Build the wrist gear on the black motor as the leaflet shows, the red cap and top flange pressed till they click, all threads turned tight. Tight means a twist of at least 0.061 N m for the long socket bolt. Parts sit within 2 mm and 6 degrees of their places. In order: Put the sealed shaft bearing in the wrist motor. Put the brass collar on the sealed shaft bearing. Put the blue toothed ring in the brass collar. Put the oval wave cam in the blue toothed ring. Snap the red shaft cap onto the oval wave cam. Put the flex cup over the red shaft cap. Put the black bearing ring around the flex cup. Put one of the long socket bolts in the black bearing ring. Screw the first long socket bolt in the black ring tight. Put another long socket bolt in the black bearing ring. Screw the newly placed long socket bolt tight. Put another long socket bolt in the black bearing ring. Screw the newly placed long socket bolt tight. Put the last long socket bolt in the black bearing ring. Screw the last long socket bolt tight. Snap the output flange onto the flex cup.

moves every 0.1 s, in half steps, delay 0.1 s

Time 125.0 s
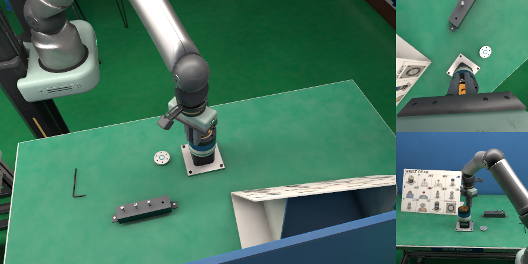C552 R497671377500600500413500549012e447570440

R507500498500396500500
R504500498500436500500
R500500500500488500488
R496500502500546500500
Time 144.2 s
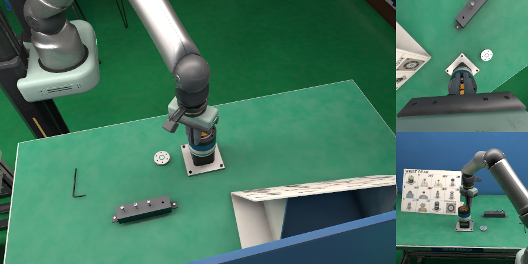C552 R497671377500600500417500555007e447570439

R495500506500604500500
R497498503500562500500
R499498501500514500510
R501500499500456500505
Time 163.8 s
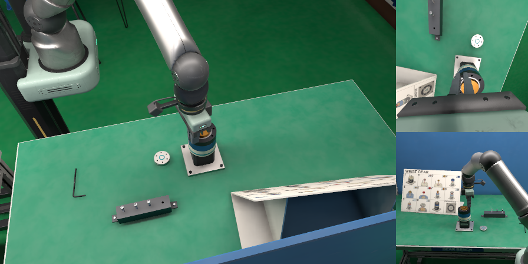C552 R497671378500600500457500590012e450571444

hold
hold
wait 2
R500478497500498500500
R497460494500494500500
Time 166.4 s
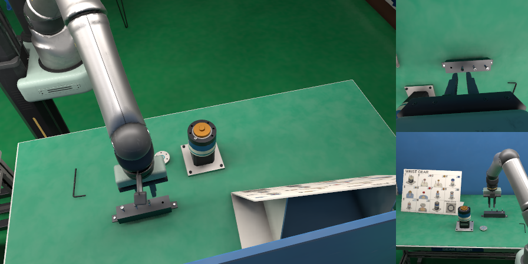C552 R468685346500600500403500474020e434577413

R499528499
R499532499
R497524500
R500514500
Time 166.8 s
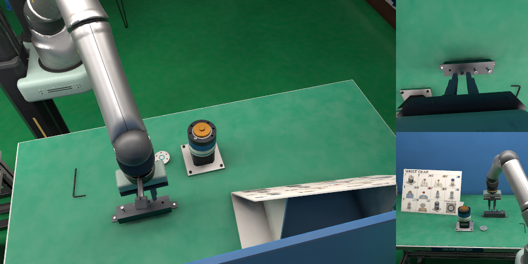C552 R467691346500600500403500474020e435580412

R500504500
R500500500
hold
R500500500500500500480
hold
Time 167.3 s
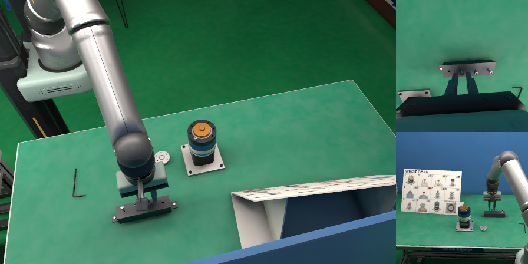C552 R467692345500600500403500475020e435581411

hold
hold
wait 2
R500470500
R501440501
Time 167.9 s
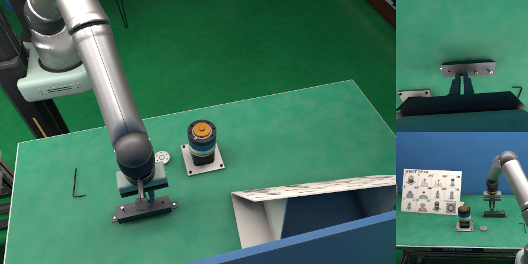C552 R467691346500600501403500475007e435580411

R506418508500502500500
R516408518500506500500
R531414537500510500500
R544432555500514500500
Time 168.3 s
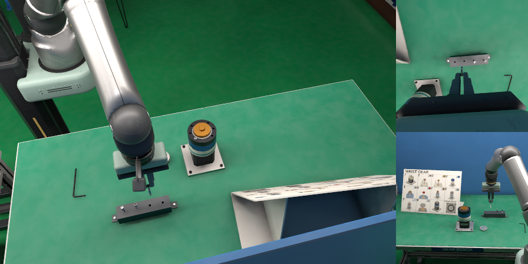C552 R470672349501600500403500478007e433572418

R557450568500518500500
R562462575501520501500
R563468576501522501500
R563472579500522500500
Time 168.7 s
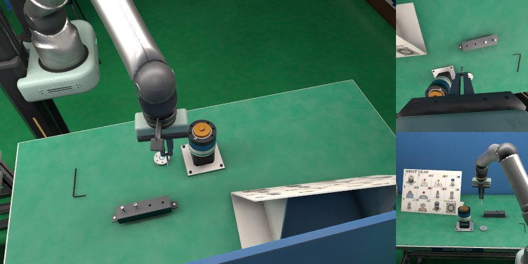C552 R482662364500600500400500492007e435565430

R563470579500522500500e510484545
R564470577500520500500e508488541
R563472576500520500500
R559476575500520500500
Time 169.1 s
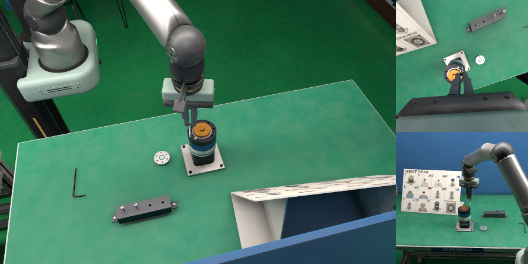C552 R497655382500600500400500508007e438562440

R547492558500516500500
R532512539500510500500
R520528522501506499500
R510536512
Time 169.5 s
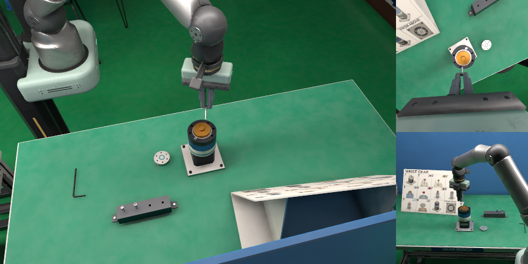C552 R506655393500600500402500519007e441562447

R503524503500502500500
hold
hold
hold
hold
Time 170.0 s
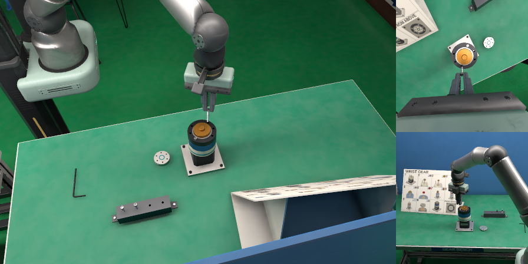C552 R507659394500600500402500520007e443564447

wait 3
R500502503
R500504503
R501504501
R500506500
R500508500
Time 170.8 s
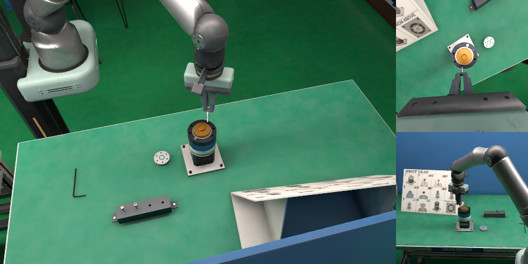C552 R507660394500600500402500520007e443564447

R500510500
R500514500
R500500500
hold
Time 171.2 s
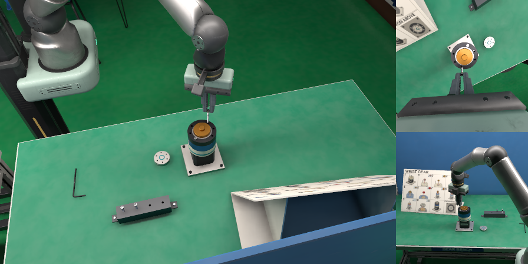C552 R507660394500600500402500520007e443564447

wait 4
R500502500
R500506500
R500510500
R500516500
R500520500
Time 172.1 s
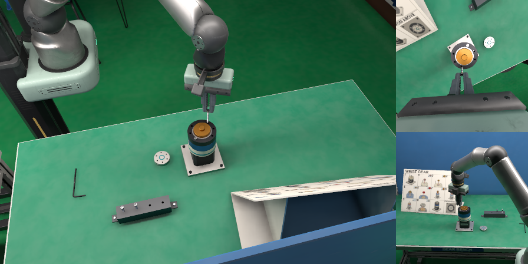C552 R507660394500600500402500520007e443564447

R500500500
hold
hold
hold
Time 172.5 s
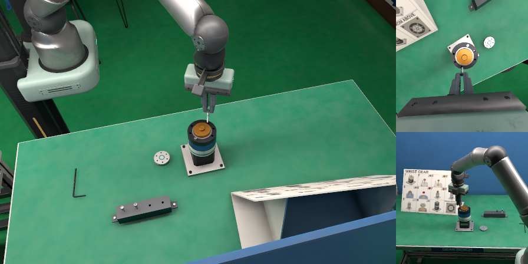C552 R507660394500600500402500520007e443564447

hold
hold
R500502500
R500506500
R500508500
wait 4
R499508501
R500506503
R501506501
R503508500
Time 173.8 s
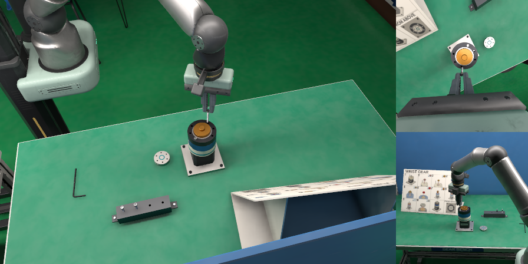C552 R507660394500600499402500520007e443564447

hold
R501506499
R500506497
R497508497
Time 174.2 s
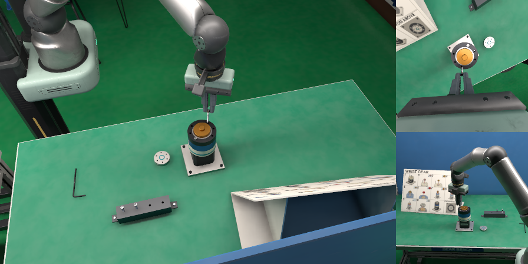C552 R507660394500600500402500520007e444564447

hold
R496506502
hold
R496508504
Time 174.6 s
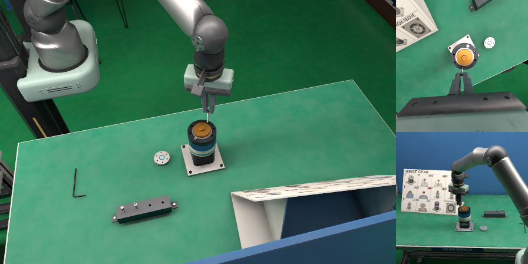C552 R507660394501600500402501520007e443564447

R497508506
R500508506
R502506504
R503508506
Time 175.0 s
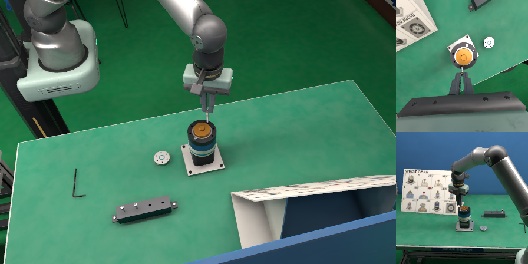C552 R506660395500600499402500520007e443564448

R504508504
R504506501
R506506500
R504508498
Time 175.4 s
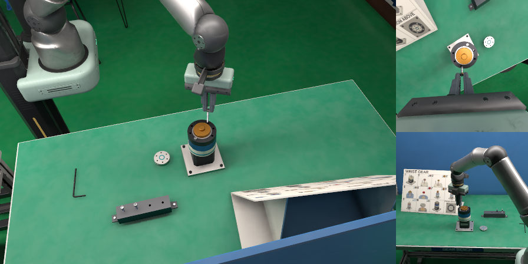C552 R507660395500600500402500521007e444564448

R504508498
R504508496
R501506496
R498506496
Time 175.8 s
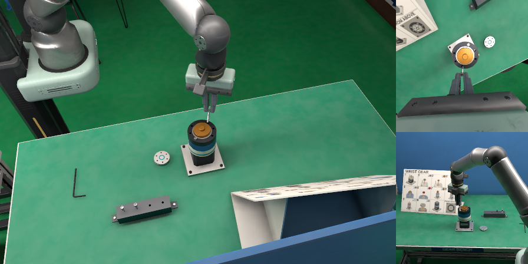C552 R507661395500600500402500520007e444565447

R498506496
R498508496
R497508497
R496506499
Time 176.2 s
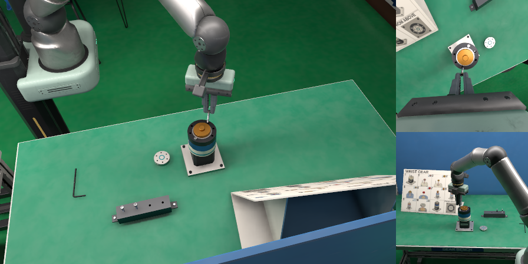C552 R507661394500600500402500520007e444565447

R494506500
hold
R494508500
R496508502
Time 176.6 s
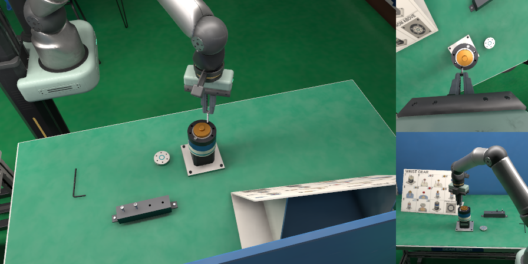C552 R507661394501600500402501520007e443564447

R494508503
R496506504
R497508506
hold
